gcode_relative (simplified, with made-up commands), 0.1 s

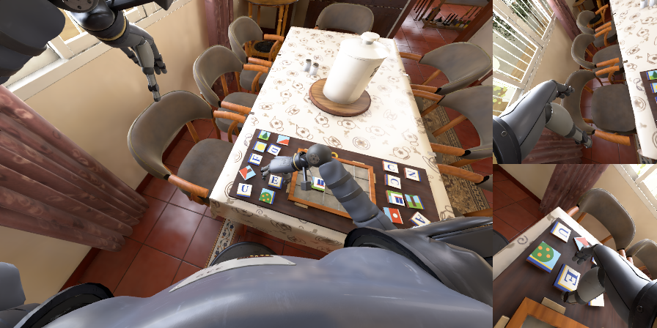R 403 -185 44, 0 0 -100, 47 88 0, 70, tips 15 4 125, 24 89 125, 7 89 126, -10 40 66, -21 39 59. L 539 131 420, 0 0 -100, -100 0 0, 96, tips 15 12 123, 21 -106 124, 4 -106 125, -13 -107 122, -28 -104 102. Base. Camera 118 -12 653, 53 -10 -84, -18 -98 0

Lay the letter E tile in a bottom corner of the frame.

T1 G91 G1 X-0.4 Y-2.2 Z-2.0 A0.0 B0.0 C0.0 S69.7
